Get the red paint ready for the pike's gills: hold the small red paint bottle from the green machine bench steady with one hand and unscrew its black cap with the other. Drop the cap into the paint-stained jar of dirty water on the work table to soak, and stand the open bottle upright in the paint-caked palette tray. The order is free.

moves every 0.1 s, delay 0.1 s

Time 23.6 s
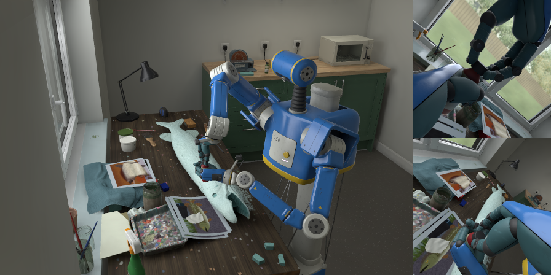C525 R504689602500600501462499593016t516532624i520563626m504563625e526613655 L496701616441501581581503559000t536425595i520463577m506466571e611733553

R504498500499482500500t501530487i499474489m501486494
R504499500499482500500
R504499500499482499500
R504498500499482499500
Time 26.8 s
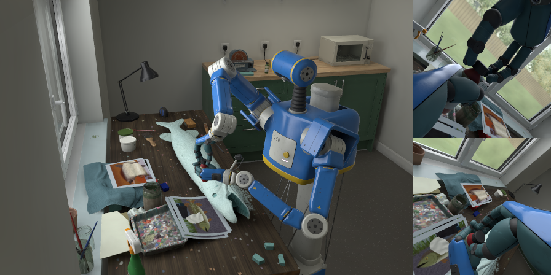C525 R503689604500600500435500576032t515523624i521571626m504571626e524610662 L496702616442501581581503558000t535424595i520463577m505466571e610733553

hold
Rt500504500i500494500m500494500
R500499500500500500500
Rt500504500i500494500m500494500
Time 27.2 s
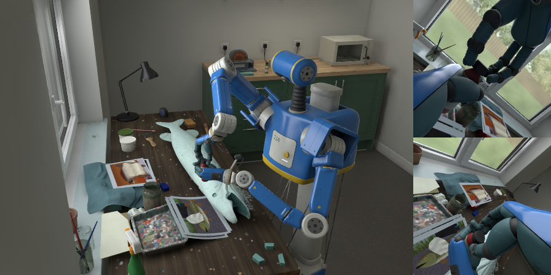C525 R504689604500600500435500576031t515524624i521569626m504570626e524610662 L496701617442501581581503558000t535424595i520463577m505466571e610733553

Rt500504500i500494499m500494499
Rt500504500i500494499m500494499
Rt500499500i500499500m500495500
Rt500502500i500499500m499500500
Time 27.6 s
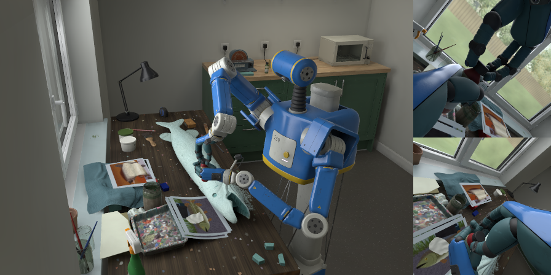C525 R503689604500600500435500576020t515527624i521563625m504562625e524610662 L496701617442501581581503558000t535424595i520463577m505466571e610733553

Rt501509498i500495499m500499499
Rt501513497i500493498m500498498
hold
Rt501512497i499492497m500495498
Ri499491497m500495499
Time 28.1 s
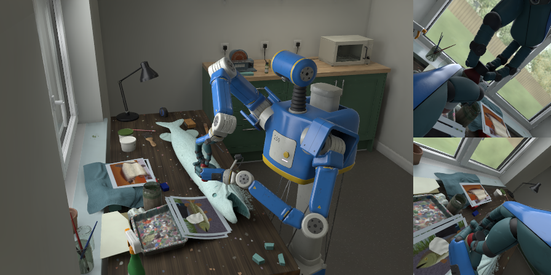C525 R503689604500600500435500576018t515529624i522562626m504562625e524610662 L496701617442501581581503558000t535424595i520463577m505466571e610733553

hold
Rt501513497
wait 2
R501498501500478500500t501514496
R501498501500456500500i499491497
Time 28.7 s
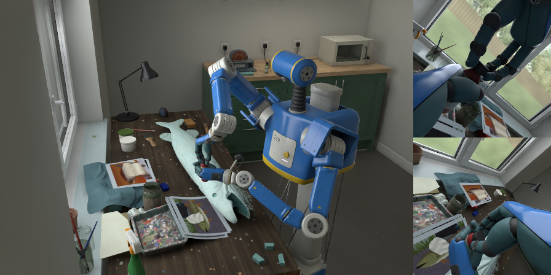C525 R503689604500600500435500576017t515529624i521562625m504561625e524610662 L496701617442501581581503558000t535424595i520463577m505466571e610733553

R501498502500444500500e490490540
R501498503500444500500t501516496i499489497m501495498
R501498502500443500500
R501499501499443500500t500516495e481507552
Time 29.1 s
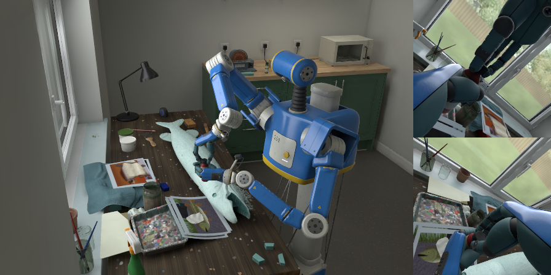C525 R504689604500600501400500508017t515529624i521562625m504561625e518607681 L496701617442501581581503558000t535424595i520463577m505466571e610733553

R501499501499444500500i500489496
R502498502500444500500
R502498502500446500500e481523546
R501499502500449499500
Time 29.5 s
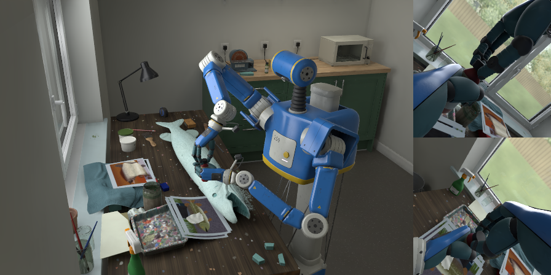C525 R504689604500600501418500442017t515530624i521562625m504561626e512612696 L496701617442501581581503558000t535424595i520463577m505466571e610733553

R501499501500452499500
R501499501499455500500e480536521
R501498501499455500500e474549515
R501498501500454500500e471559505
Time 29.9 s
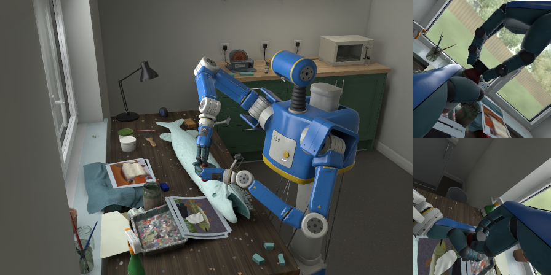C525 R504689604500600500473500404017t515530624i521562625m505561626e505623709 L496701617441502581581503559000t535424595i520463577m505466571e610734554

R500499502501452500500e472564492
R500499502501448500500
R501499501500445500500
R502498501500444500500
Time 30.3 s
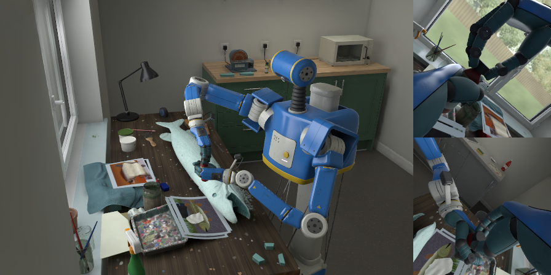C525 R504689605500600501539501408017t515530624i521562625m505562626e495646707 L496702617441502581581503559000t535424595i520463577m505466571e610734553

R502498501500444500500
R501498501500443501500e499512447
R500498500500443501500e505500446
R500498500500443501500
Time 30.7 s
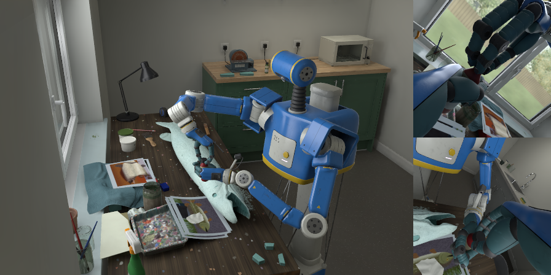C525 R504689605501600499593499463017t514530624i521562625m505562626e492655690 L496702617441502581581503558000t535424595i520463577m505466571e610734553

R501498501501443501500t503515496m500493497e513494448
R501499501501446501500e517480456
R501498500500451501500e523456466
R501496501500453501500e531441470
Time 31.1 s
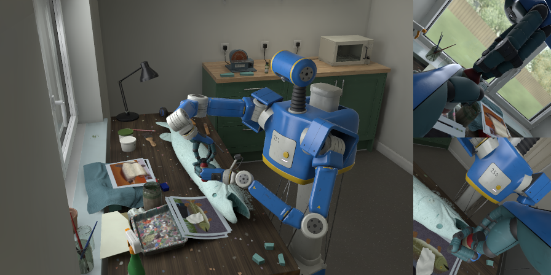C525 R503689605501600500592499539017t515529624i521561625m504561625e497651670 L496702617442502581581503558000t535424595i520463577m505466571e610733553

R501492501500450501500e538441471
R500492501500454501500e534456477
R500495501500471500500e520477487
hold
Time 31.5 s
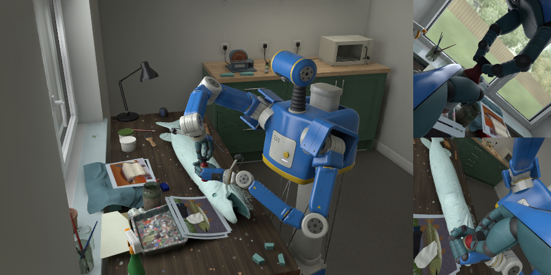C525 R503687605500600500548500588017t515529624i521561625m504561625e510629659 L496701617442501581581503558000t535424595i520463577m505466571e610733553

hold
hold
hold
hold
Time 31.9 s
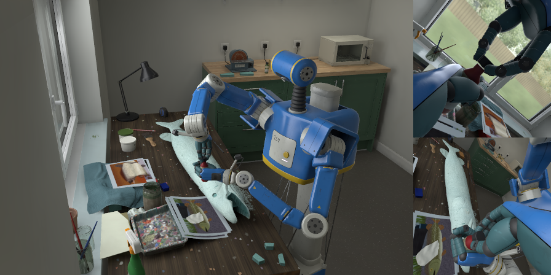C525 R503687605500600500540500592017t515529624i521561625m504561625e511627658 L496702617442501581581503558000t535424595i520463577m505466571e610733553

R502498501
R502498501
hold
hold
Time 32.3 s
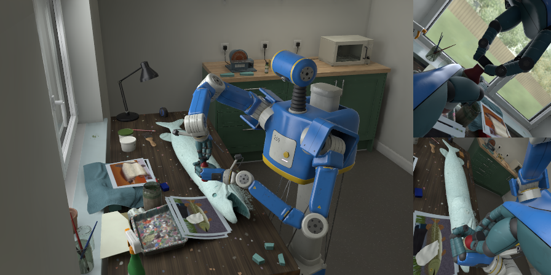C525 R503686605500600500540500592017t515529624i521561625m504561625e512627658 L496701617442501581581503558000t535424595i520463577m505466571e610733553

R501492502500509500500
R499486502500519500500e501497503
R494485504500529500500e498498507
R488489507500536500500e492502513
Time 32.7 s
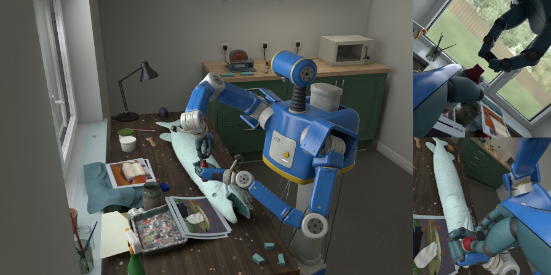C525 R503683605500600500555500584017t515529624i521561625m504561625e511627659 L496701617442501581581503558000t535424595i520463577m505466571e610733553

R479498512500542500500e485506521
R470506516499547500500e477514531
R467510517499548500500e472524539 L498501500500499500500
R467511517500548500500e472530544 L495502499500497500500
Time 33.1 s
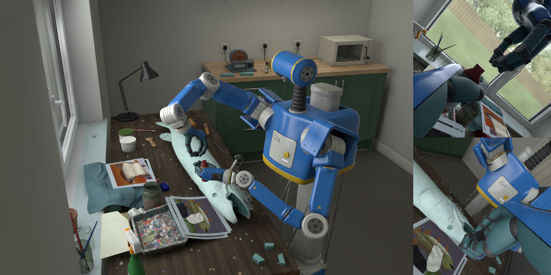C525 R493684609500600500593500537017t515529624i521561625m504561625e506628667 L496701616442501581581503558000t535424595i520463577m505466571e610733553

R467511517500549500500e475530547 L494502497499496500500
R468511517500549500500e480530549 L494502496499496500500
R469510517500549500500e487525550 L494503495500495500500
R469510516500549500500e494516548 L493503495500495500500
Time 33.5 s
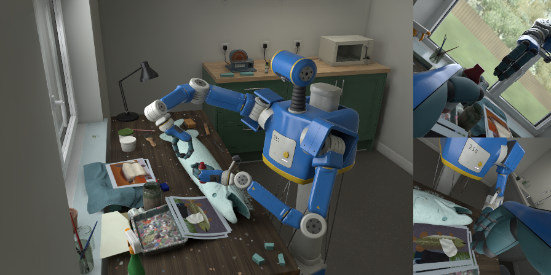C525 R480689615500600500595500470017t515529624i521561625m504561625e496640687 L493703615438502578578503562000t535424595i520463577m505466571e610735556

R468510516500549500500e500505545 L492504494500494500500
R468510516500549500500e504499542 L491504493500494500500
R469510515500548500500e507496538 L490504493500493500500
R469512515500549500500e509494534 L490505492500493500500
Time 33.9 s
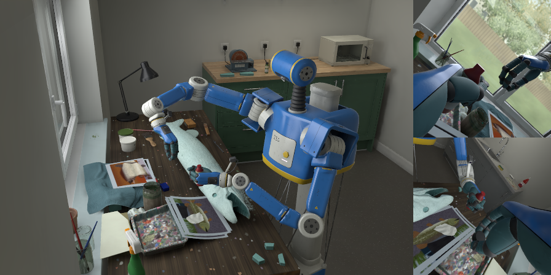C525 R466693622500600500554500416017t515529624i521561625m504561625e495643706 L489705612431502573573503569000t535424595i520463577m505466571e609738561

R470514514500548501500e510492528 L490505493500493500500
R471517514500548501500e510490522 L490505492500494500500
R472522513499549501500e509487513 L491504493500494500500
R474527512499548501500e507483502 L492504493500494500500
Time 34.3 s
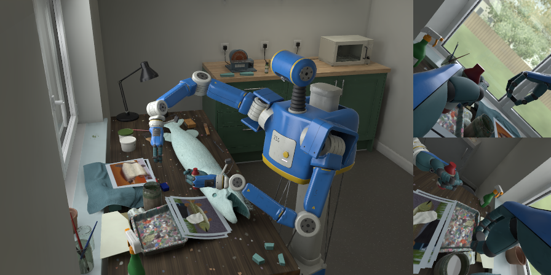C525 R451702629500600501480501402017t515529624i521561625m504561625e500639719 L483708608424502565565503576000t535424595i520463577m505466571e607742569

R479532509500543501500e504481489 L494503494500495500500
R484535506500538500500e502480477 L495502495500496500500
R488537505500533500500e499485470 L496502495500496500500
R492540504500529501500e494499473 L496502495500496500500
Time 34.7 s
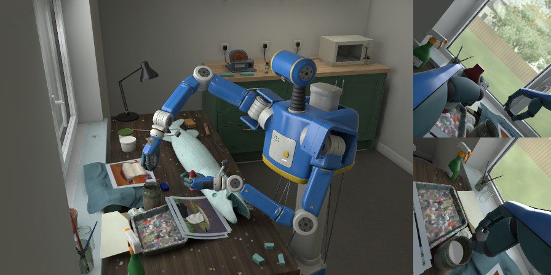C525 R444715632501600500436500424017t515529624i521561625m504561625e501633716 L481710607421502561561503579000t535424595i520463577m505466571e606743573

R496540502500523501500e490514482 L496502495500496500500
R499536501500517500500e488523490 L496501497500497500500
R500524500500511500500t500516495e490521495 L496501498500498500500
R501511500500506501500
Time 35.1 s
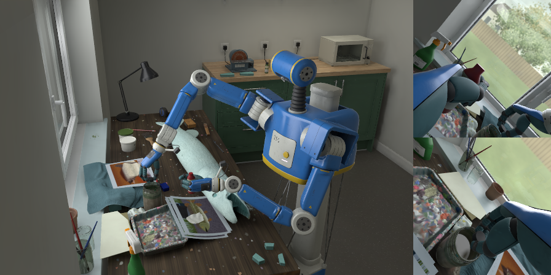C525 R442731633501600500415501447017t515529624i521561625m504561625e497638708 L478711605418502557557503582000t535424595i520463577m505466571e605744577

hold
R502498499
hold
hold
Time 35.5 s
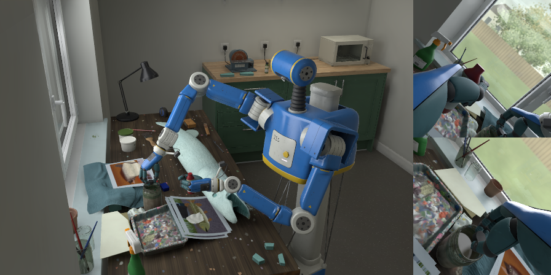C525 R442732633500600500414500448017t514529624i521561625m504561625e497639708 L478711604418501557557503582000t535424595i520463577m505466571e605744577

hold
L502498499
R501498499 L502498498
hold
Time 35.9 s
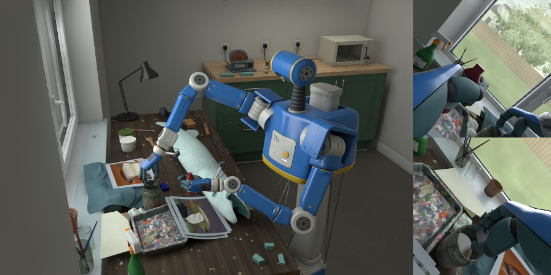C525 R442732633500600500414500448017t514529624i521561625m504561625e497639708 L478711604418502557557503582000t535424595i520463577m505466571e605744577

hold
Rt502516495i499490497
hold
Rt502514496i499491497m500495498
